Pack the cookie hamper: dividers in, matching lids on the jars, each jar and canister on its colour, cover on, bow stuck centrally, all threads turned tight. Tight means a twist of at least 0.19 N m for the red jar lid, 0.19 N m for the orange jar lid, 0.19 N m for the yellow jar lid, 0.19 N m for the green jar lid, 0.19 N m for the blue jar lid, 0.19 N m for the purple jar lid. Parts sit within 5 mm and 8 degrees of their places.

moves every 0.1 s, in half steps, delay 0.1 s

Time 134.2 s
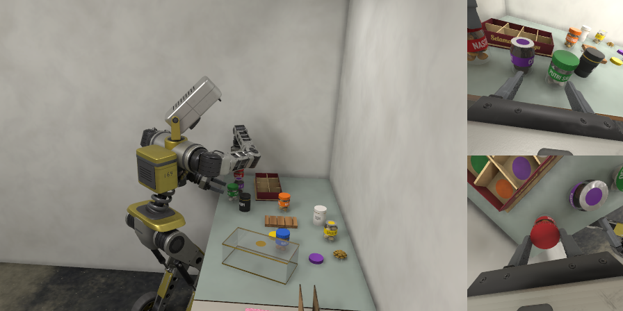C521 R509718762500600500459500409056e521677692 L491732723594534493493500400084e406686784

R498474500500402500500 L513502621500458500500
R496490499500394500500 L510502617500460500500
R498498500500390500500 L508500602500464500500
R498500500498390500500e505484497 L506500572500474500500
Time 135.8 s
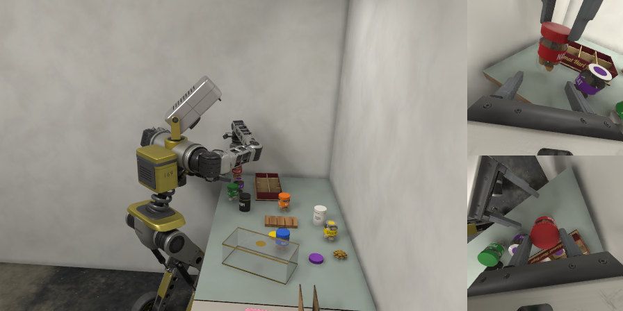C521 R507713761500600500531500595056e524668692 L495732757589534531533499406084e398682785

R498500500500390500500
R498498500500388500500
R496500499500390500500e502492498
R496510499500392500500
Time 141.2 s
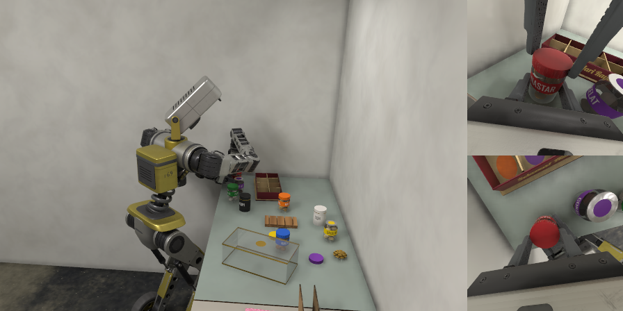C521 R505724761500600500484500401055e520682691 L508737761589534530531500405055e409684784

R500502500 L500500500
R500500502500500500500 L502498498500498500500
R500498500 L498498498
R501486496 L489496494
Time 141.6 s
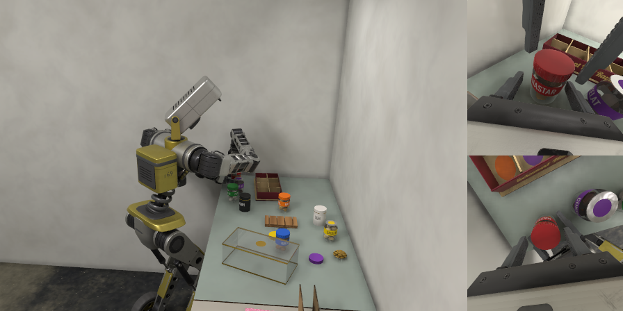C521 R506725761500600500482500402072e521682691 L508737762589535531533500406084e409684784

R504474488 L475492490
R515460468e535478479 L456484486
R528454441e565462453 L444478480
R541466413e586456423 L452480483
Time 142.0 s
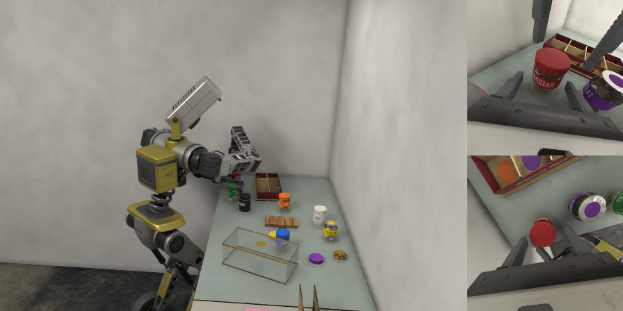C521 R507720758500600500483500402072e524680689 L502735760589535531533500406084e405683784

R548484392e586468403 L467488489
R553494382e578474390 L484494496
R553498380498498502500e565484382
R551500380
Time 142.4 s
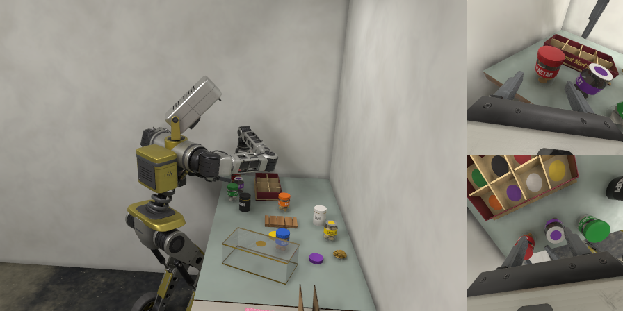C521 R517714736500600501482501402072e542672669 L494732757589535531533500406084e398682785

R551502380
R553502380
R553502380498498500500
R553500380
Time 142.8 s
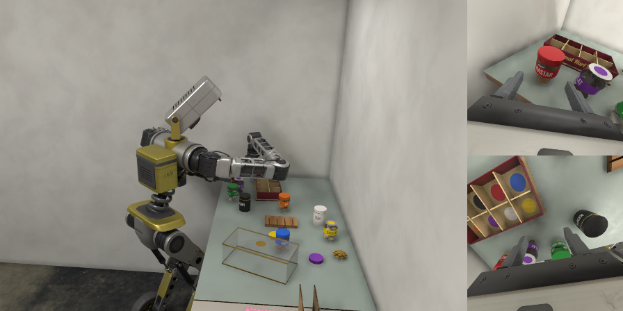C521 R529715710500600500483500401072e551672642 L495732757589535531533500406084e399682785

R553500380
R553500382
R553502382
R553500382498498500500
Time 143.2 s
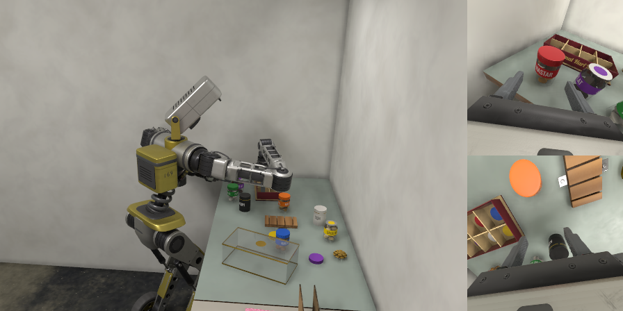C521 R540715684500600500484500401072e549670613 L495732757589535531533500406084e399682785

R551500382
R551500382
R553500382
R553500382
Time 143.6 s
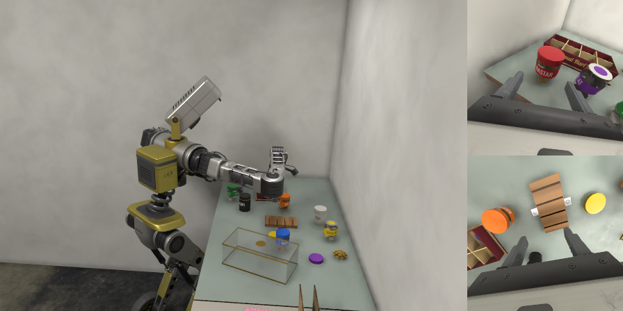C521 R552715658500600500485500401072e537665588 L495732757589535531533500406084e399682785

R553500382500498500500
R551500382
R551498382498498500500e447484462
R553500384
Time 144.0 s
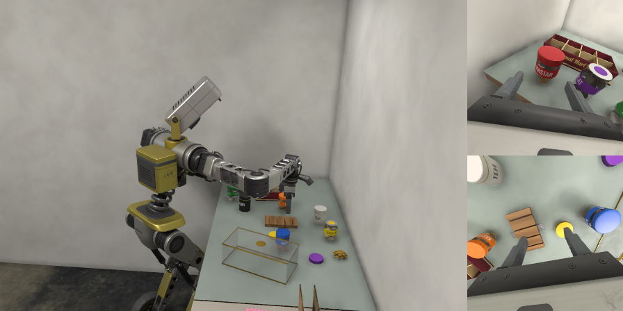C521 R564715632500600501486501401072e522657573 L495732757589535531533500406084e399682785

R553502384
R551510382
R551520384
R550540392500498500500
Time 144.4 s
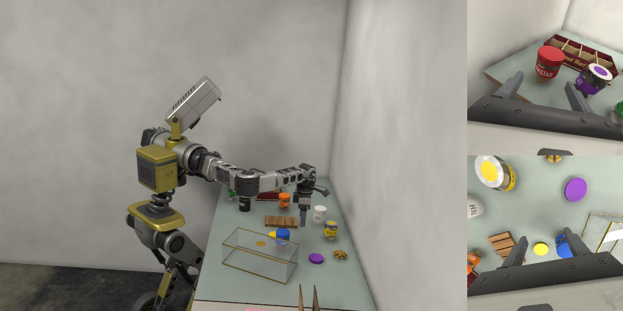C521 R575715607500600500486500401072e514655569 L495732757589535531533500406084e399682785

R544554403
R532550430498498500500
R520536458
R510518483 L500500500
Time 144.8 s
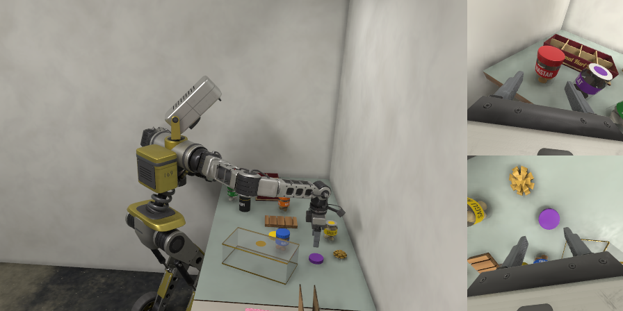C521 R584725586500600500487500401072e515655569 L495732757589535531533500406084e399682785

R503506496
hold
hold
hold
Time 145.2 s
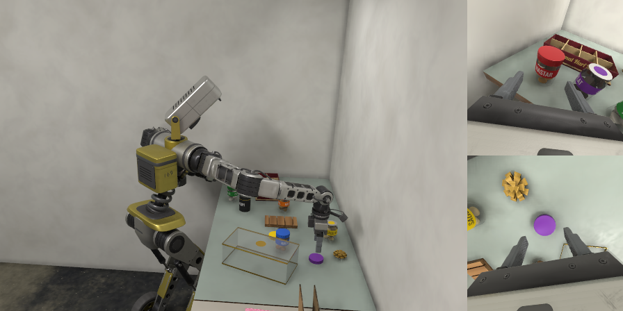C521 R586727583500600500487500401072e516656570 L495732757589535531533500406084e399682785

hold
R502500502
hold
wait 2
R500518500
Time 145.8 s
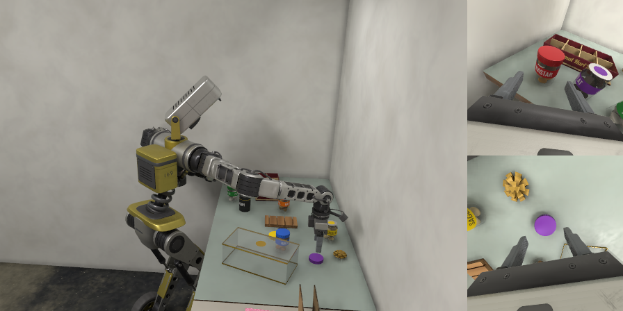C521 R586727584500600500487500401072e517656570 L495732757589535531533500406084e399682785

R500540500
R500562500
R500570500
R500552500
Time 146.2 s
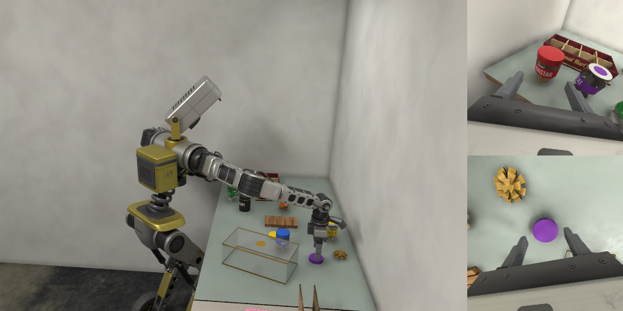C521 R586737584500600500487500401072e518657571 L495732757589535531533500406084e399682785

R500526500
R500510500
R500504500500500500460
R500500500500500500460
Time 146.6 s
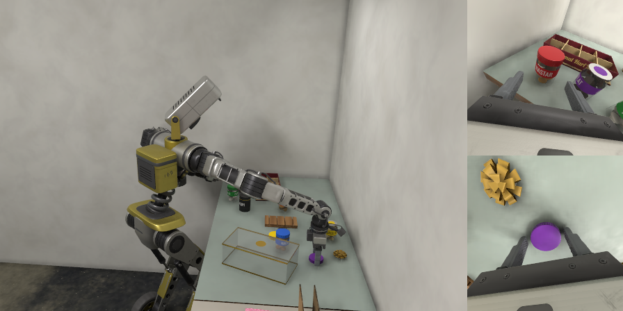C521 R586743584500600500487500401070e521658573 L495732757589535531533500406084e399682785

R500498500500500500460
R500500500500500500490
R500498502500498500490
R494490511500490500490e491506493
R486476524500478500500e485500490
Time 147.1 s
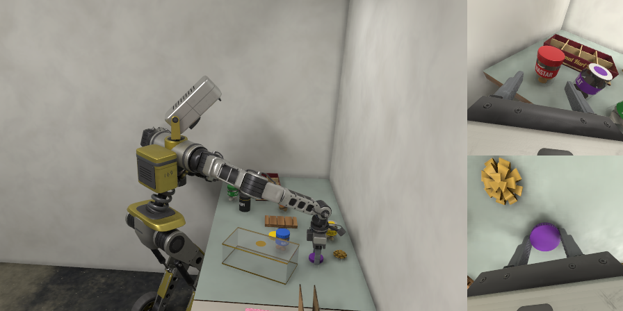C521 R586742584500600500489500401055e521658573 L495732757589535531533500406084e399682785

R475456545500456500500
R464436568500434502500
R455420587500420502500
R450412596500410500500
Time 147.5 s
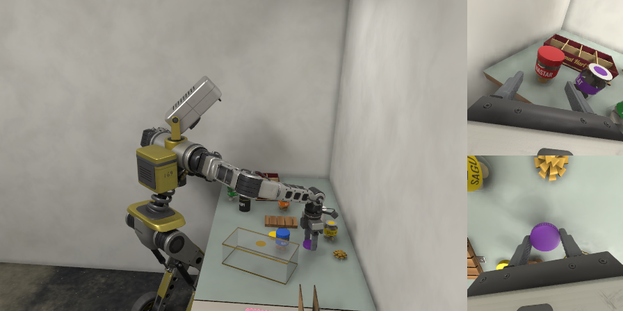C521 R579731596500600500527500404055e516656570 L495732757589535531533500406084e399682785

R448416600500404500500
R447428602500404502500e508508503
R447450602500404502500e523516511
R447470602502404502500
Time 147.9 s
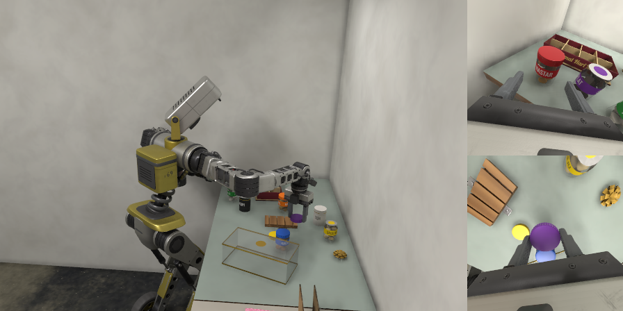C521 R568714618501600499584499446055e514655569 L495732757589535531533500406084e399682785

R447486604502404502500
R447496604500404502500
R447502602500406502500
R448502600500406502500
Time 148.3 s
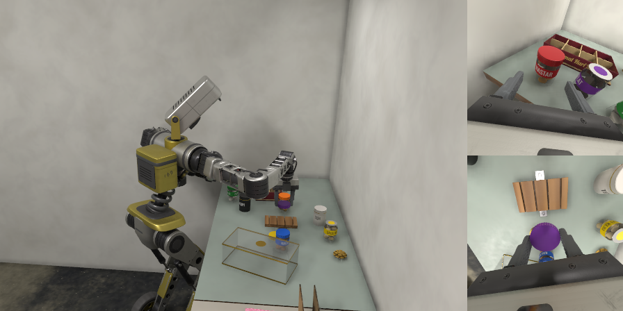C521 R556711640500600499599500516055e523659574 L495732757589535531533500406084e399682785

R450500600500406500500
R449500602500404500500
R447500602500404502500
R447500602502406502500e559526595
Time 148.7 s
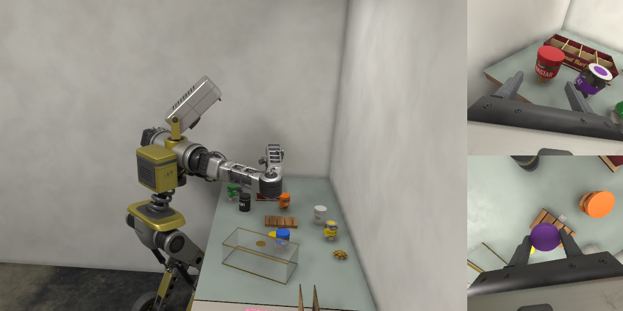C521 R544712662500600499563501578055e537664588 L495732757589535531533500406084e399682785

R448500600502406500500e550518602
R448500600500406500500e544516615
R447502602500406500500
R449500602500404500500
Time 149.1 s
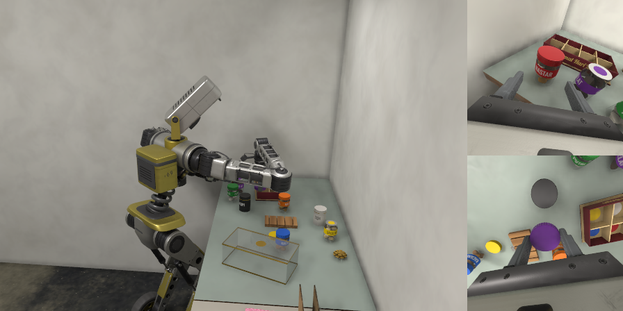C521 R533712684500600499495501600055e549669612 L495732757589535531533500406084e399682785

R447498602502404500500
R448500600502404500500
R447500602500404500500e489496618
R448500600500406500500e482476611
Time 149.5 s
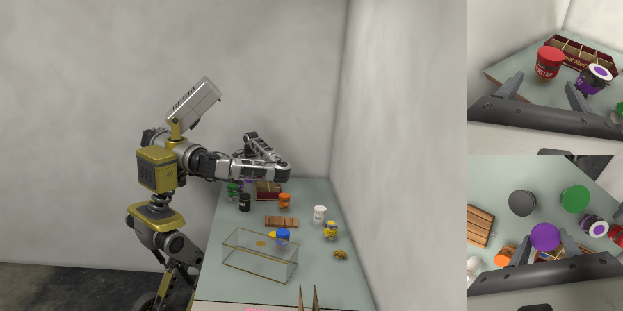C521 R521712706500600499430500571055e551672639 L495732757589535531533500406084e399682785

R451500590502414500500e479474592
R459500577502426500500
R472500555502448500500
R483500534500468500500
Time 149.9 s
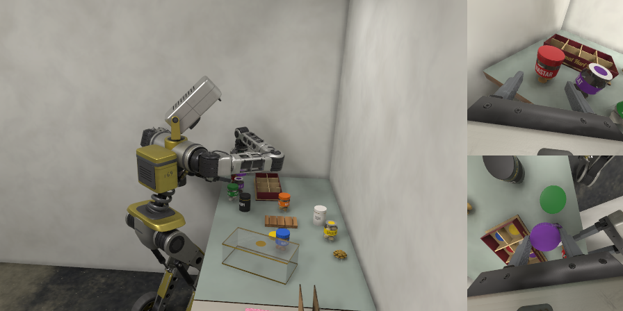C521 R511712725500600500402500518055e547668661 L495732757589535531533500406084e399682785

R494500515500484500500
hold
hold
hold
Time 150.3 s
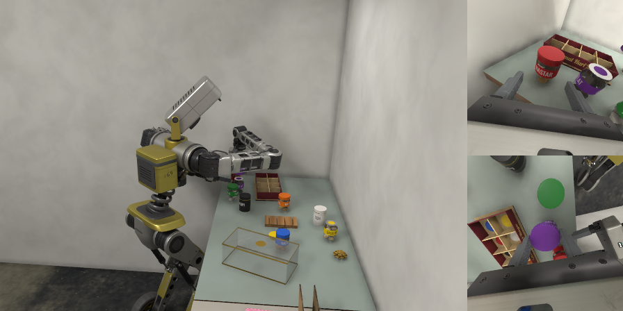C521 R510712728500600500400500508055e545668666 L495732757589535531533500406084e399682785

R500500500
hold
hold
R500500498
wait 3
R498512512500498502500
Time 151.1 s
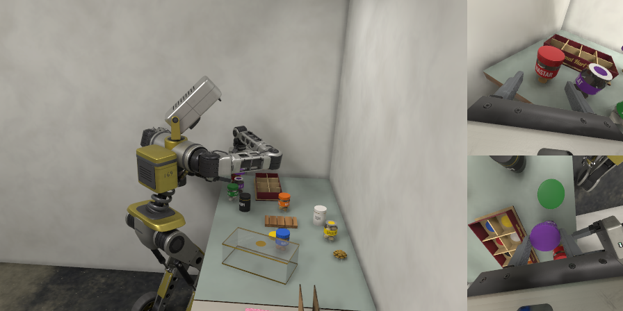C521 R510712727500600500400500508055e545668665 L495732757589535531533500406084e399682785

R496528526500496502500
R497542534500494500500
R498550532502492498500
R499546520
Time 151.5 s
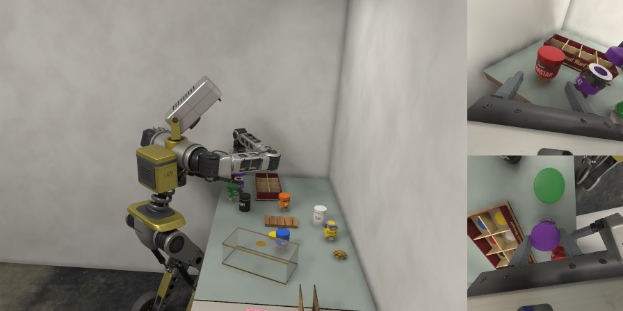C521 R509717732499600499400499505055e543670669 L495732757589535531533500406084e399682785

R499536508500498500500
R500526502
R500518500500506500500
R500512500500532500500
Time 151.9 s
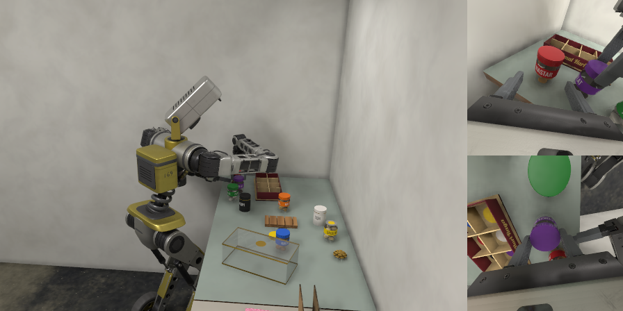C521 R509725735500600500400500502055e541674670 L495732757589535531533500406084e399682785

R500512500500562500500
R500512500500588500500e501508496
R500512500500604500500
R500512500500608500500
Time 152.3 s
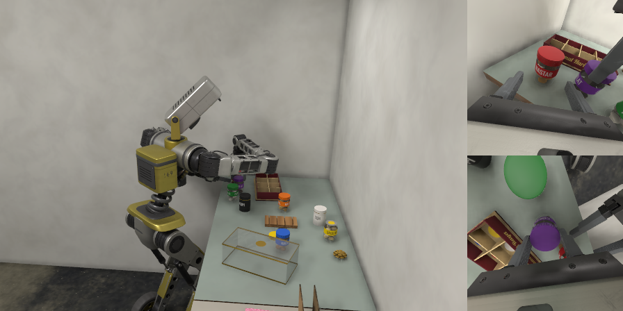C521 R509725735499600500410499543055e541675670 L495732757589534531533500406084e399682785

R500512500500610500500
R500512498500610500500
R500512498500610500500
R500512498500610500500e498510500
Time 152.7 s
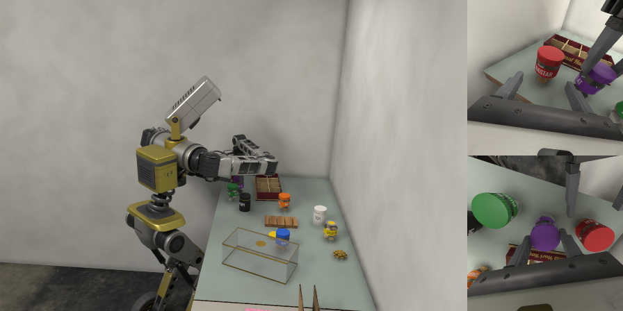C521 R509725735500600500469499595055e541678670 L494732757589534531533500406084e399682785

R500512498500610502500
R500512498500610502500
R500512498500610500500
R500512498500610500500
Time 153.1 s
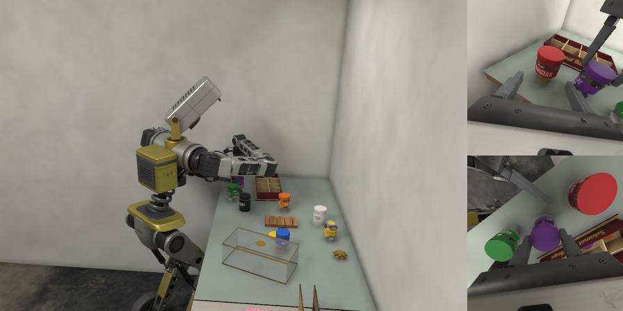C521 R509725735500600500548500588055e540680670 L495732757589534531533500406084e399682785

R500512498500610502500
R500512498500610502500
R500512498500610500500e496516497
R500512498500610500500e500502498
